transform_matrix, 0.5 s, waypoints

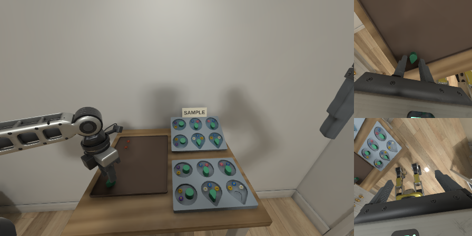R 344 -138 334, 0 0 -100, 0 -100 0, 110. L 283 373 49, 0 0 -100, -11 -99 0, 32. Base. Camera 121 40 430, 78 39 -49, 44 -90 0
right matrix: 1.000 0.000 0.001 0.344 0.000 -1.000 0.001 -0.138 0.001 -0.001 -1.000 0.334; gripper: 0.110
left matrix: 0.993 -0.115 0.001 0.283 -0.115 -0.993 0.000 0.373 0.001 0.000 -1.000 0.049; gripper: 0.032
base: 0.000 0.000 0.000

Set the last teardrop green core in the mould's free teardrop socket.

left matrix: 0.993 -0.114 0.002 0.284 -0.114 -0.993 -0.001 0.373 0.002 0.001 -1.000 0.031
